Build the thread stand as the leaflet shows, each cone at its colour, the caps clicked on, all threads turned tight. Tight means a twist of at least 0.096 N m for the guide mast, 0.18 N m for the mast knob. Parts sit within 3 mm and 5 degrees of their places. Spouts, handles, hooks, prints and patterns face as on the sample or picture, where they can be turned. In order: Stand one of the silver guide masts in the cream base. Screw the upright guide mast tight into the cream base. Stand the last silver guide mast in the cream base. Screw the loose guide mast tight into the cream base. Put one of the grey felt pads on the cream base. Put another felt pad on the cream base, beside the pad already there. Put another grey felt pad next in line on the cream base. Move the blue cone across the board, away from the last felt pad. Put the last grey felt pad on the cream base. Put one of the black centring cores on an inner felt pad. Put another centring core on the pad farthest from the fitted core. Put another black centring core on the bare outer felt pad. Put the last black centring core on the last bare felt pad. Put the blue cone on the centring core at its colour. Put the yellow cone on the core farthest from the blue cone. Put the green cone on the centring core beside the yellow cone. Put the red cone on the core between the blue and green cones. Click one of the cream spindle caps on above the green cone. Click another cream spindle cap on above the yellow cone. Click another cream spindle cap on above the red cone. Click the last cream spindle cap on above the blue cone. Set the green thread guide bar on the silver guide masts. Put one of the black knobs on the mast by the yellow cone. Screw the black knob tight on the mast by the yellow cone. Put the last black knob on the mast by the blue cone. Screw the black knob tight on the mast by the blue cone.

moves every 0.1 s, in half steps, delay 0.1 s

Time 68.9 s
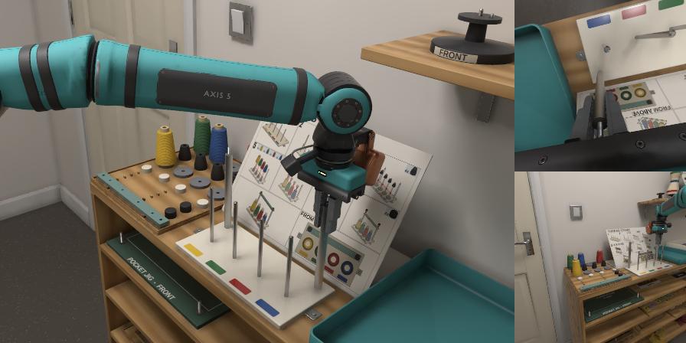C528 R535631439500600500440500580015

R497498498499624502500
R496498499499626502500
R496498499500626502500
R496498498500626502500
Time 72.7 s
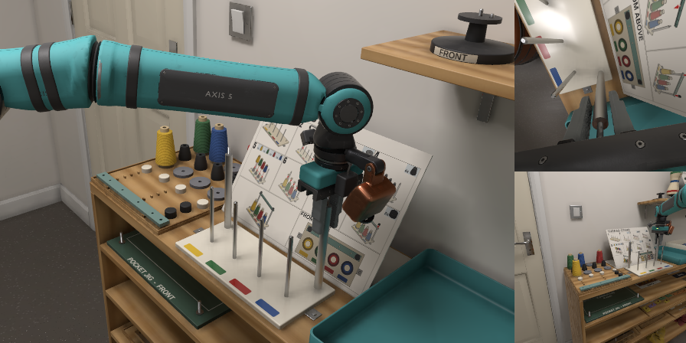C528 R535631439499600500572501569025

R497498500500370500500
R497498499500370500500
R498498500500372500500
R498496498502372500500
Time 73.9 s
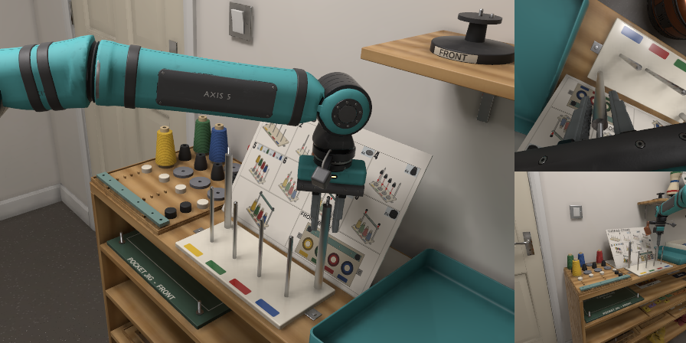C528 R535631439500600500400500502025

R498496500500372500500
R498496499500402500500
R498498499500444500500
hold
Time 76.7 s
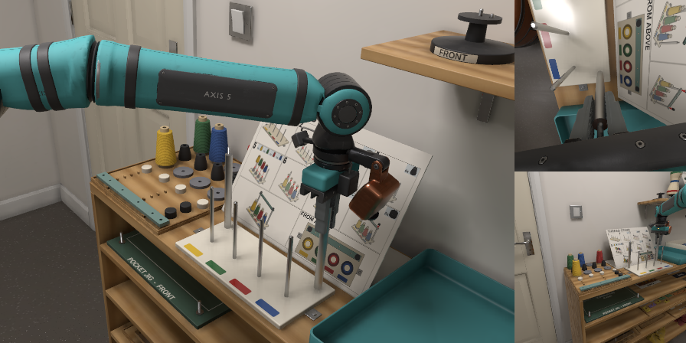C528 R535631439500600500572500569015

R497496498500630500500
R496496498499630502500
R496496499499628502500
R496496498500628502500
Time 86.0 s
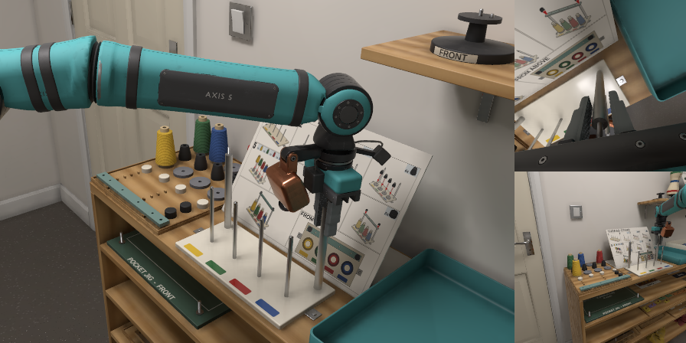C528 R535631439499600500541500409025

R496496500500396500500
R497496498500378500500
R499496499500372500500
R497498500502372499500
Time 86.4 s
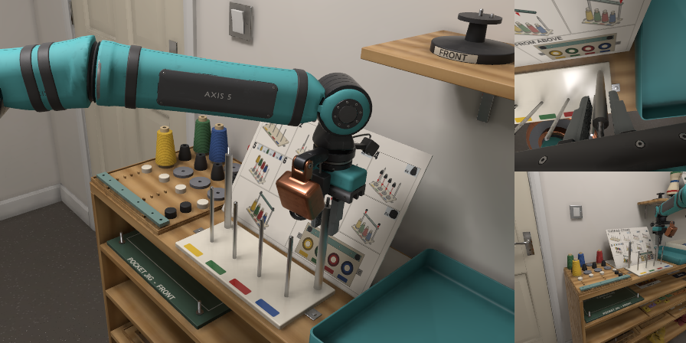C528 R535631439499600500580500440025

R497498499500370500500
R498498499500370500500
R498496500500370500500
R498496500502372500500
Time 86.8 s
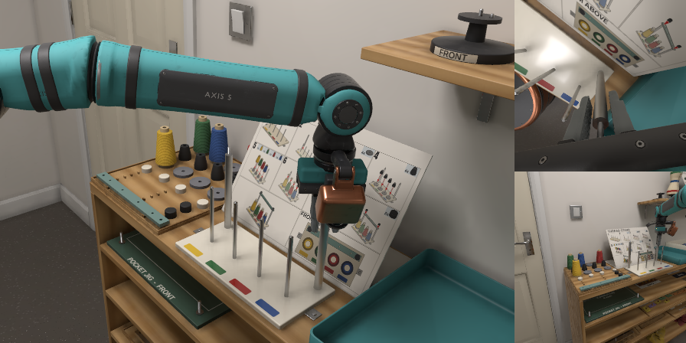C528 R535631439499600500599501514025

R496496499503372499500
R497496498501372498500
R496496499501370499500
R497496500500370500500
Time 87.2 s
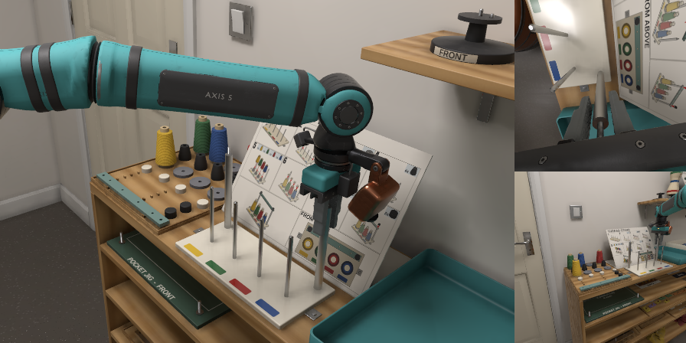C528 R535631439499600500561500580025

R497498499500370500500
R498498501500372500500
R498498500502372500500
R498496500502372500500
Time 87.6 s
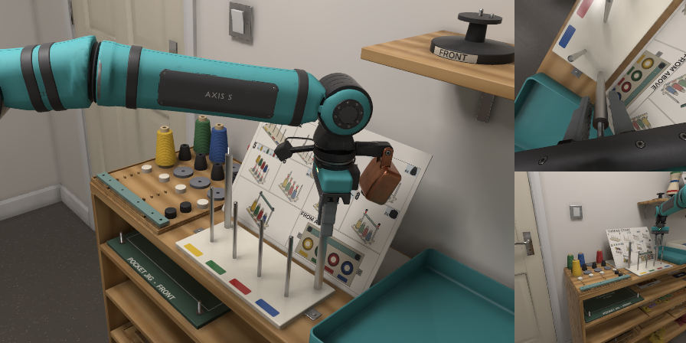C528 R535631439499600500486500599025

R498496499502370501500
R497496498501370498500
R496496499501370498500
R496498498502372499500
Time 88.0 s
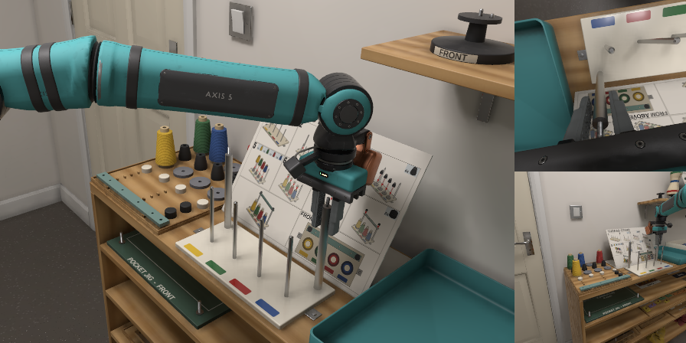C528 R535631439499600500420500560025

R497498499500372500500
R500498500500372500500
R498496500500370500500
R498496500500370500500
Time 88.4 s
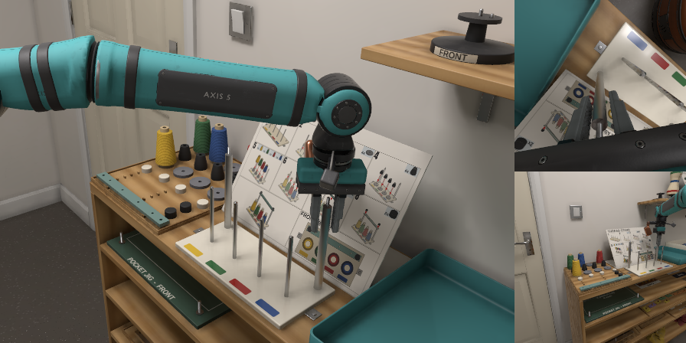C528 R535631439500600500401500487025

R496496499500394500500
R498498499500436500500
hold
hold
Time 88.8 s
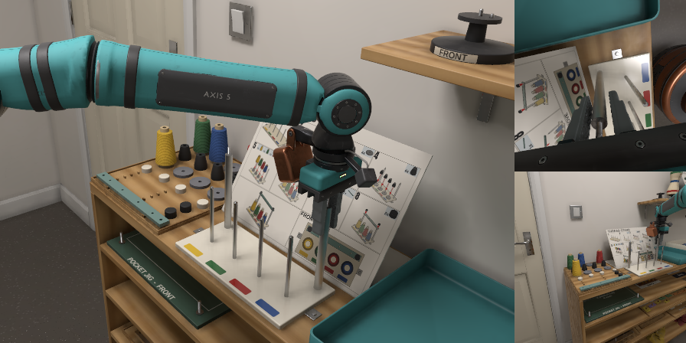C528 R535631439500600500429500429025

R497496500500500500482
hold
hold
hold
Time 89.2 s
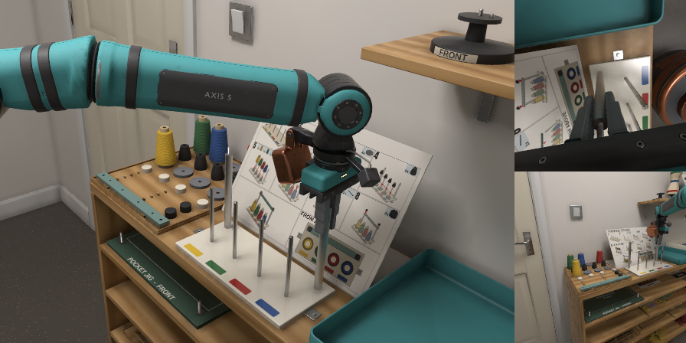C528 R535631439500600500431500428015

R496496498500524500500
R496496498500566500500
R496496499500604500500
R496496499500624500500
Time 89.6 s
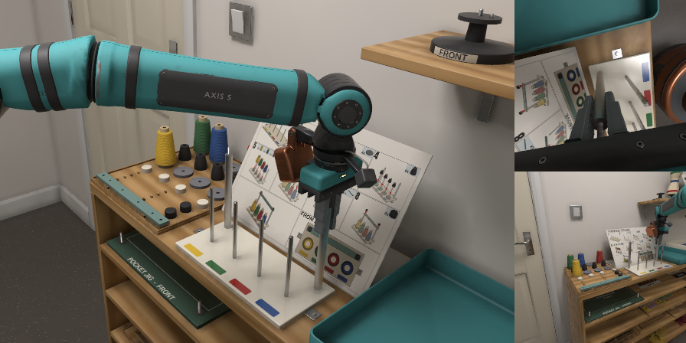C528 R535631439500600500422500438015

R496496498500628500500
R496496499500630500500
R496496500500630500500
R496496500500630500500
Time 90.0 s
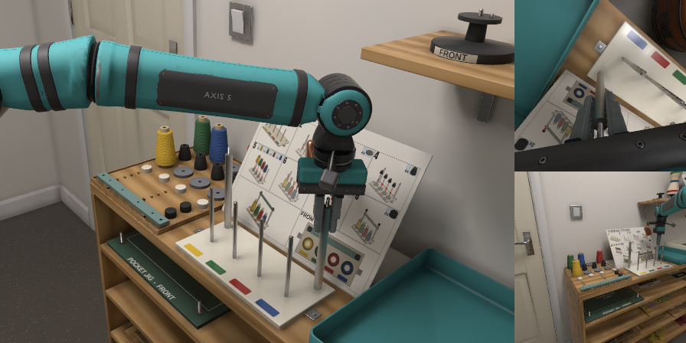C528 R535632439500600500400500508015

R498496499500630500500
R497496499498630501500
R497496500498630501500
R496496499499630502500
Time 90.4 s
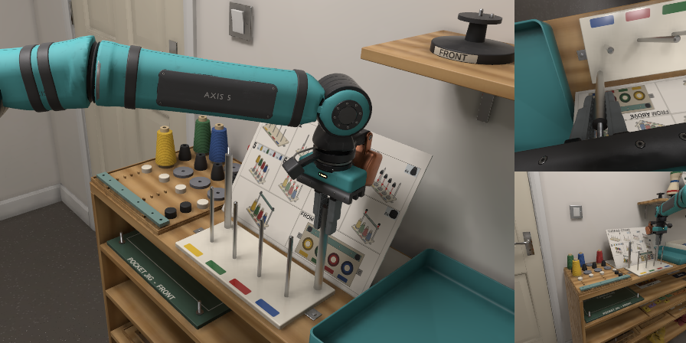C528 R535632439500600500435500576015

R497496498500630500500
R496496499499630502500
R496496500500628502500
R496496498500628502500
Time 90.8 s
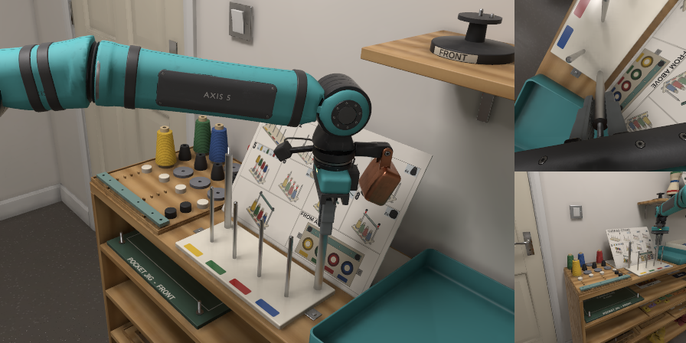C528 R535632439500600500509500600015

R496496499498628501500
R497496499499630503500
R497496500498630501500
R496496499499630502500
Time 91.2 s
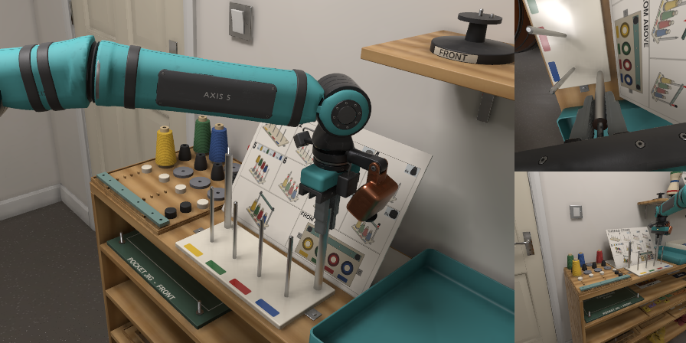C528 R535632439500600500576500565015

R496496498500630500500
R496496499499630502500
R496496498500628502500
R496496498500628502500
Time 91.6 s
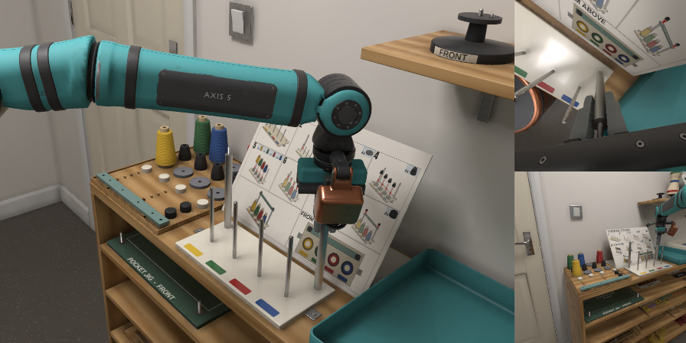C528 R535632439500600500600500491015

R498496499500628500500
R497496499500630500500
R496496498500606500500
R496496499500564500500
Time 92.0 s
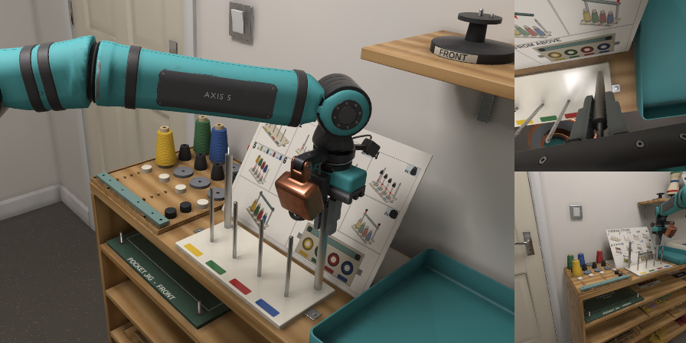C528 R535632439500600500565500424015

hold
hold
hold
R496496498
